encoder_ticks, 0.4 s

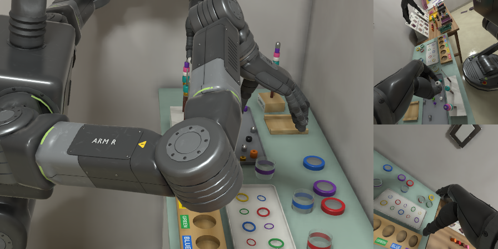R joints 111 35 -72 114 -106 101 -106, 471 -98 1054, 0 0 -100, 100 0 0, 96, tips 15 -12 123, 21 106 124, 4 106 125, -13 107 122, -28 104 102. L joints 112 81 -88 101 130 -89 -47, 376 350 987, -17 -5 -98, -26 97 0, 4, tips 15 -33 125, 15 -61 126, 7 -44 71, -10 -41 63, -21 -39 57. Torso joints 203. Base. Camera 235 -1071 1584, 8 87 -48, 100 -7 4
3316,2447,1229,3344,844,3199,845,96,15,-12,123,21,106,124,4,106,125,-13,107,122,-28,104,102,3321,2974,1051,3195,3529,1033,1518,4,15,-33,125,15,-61,126,7,-44,71,-10,-41,63,-21,-39,57,203,0,0,2048

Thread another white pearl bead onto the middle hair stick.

3317,2447,1229,3344,844,3200,846,96,15,-12,123,21,106,124,4,106,125,-13,107,122,-28,104,102,3317,2985,1050,3213,3525,1040,1519,0,15,-36,125,15,-59,125,7,-44,70,-10,-41,63,-21,-39,58,203,0,0,2048
